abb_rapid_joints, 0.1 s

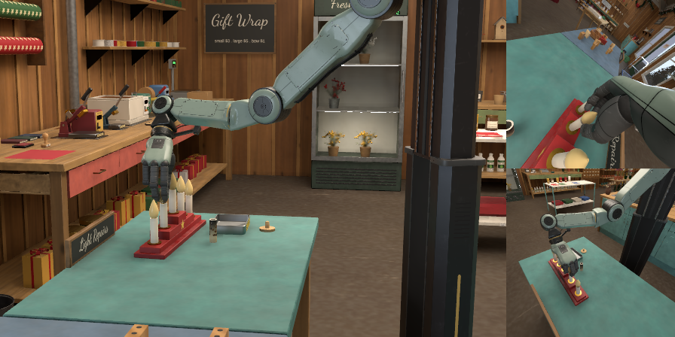R joints 36 40 52 36 -103 -104, 612 -247 157, 0 0 -100, 30 95 0, 30, tips 20 32 149, 31 81 150, 8 81 150, -14 48 80. Torso joints 824. Camera 703 1741 567, -17 -97 -17, -98 17 0
MoveAbsJ [35.8,40.1,52.0,36.1,-102.6,-103.8], vmax, fine, tool0;
g_MoveTo 29.7;
Set_thumb [19.5,32.2,148.6];
Set_index [31.2,81.1,150.4];
Set_middle [7.9,80.9,149.9];
Set_ring [-13.5,48.4,79.6];
Set_torso [823.5];

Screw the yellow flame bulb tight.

MoveAbsJ [35.9,39.9,52.4,36.2,-102.5,-103.3], vmax, fine, tool0;
g_MoveTo 20.6;
Set_thumb [19.5,37.2,148.6];
Set_index [31.2,74.1,150.4];
Set_middle [7.9,75.9,149.9];
Set_ring [-13.6,48.4,79.0];
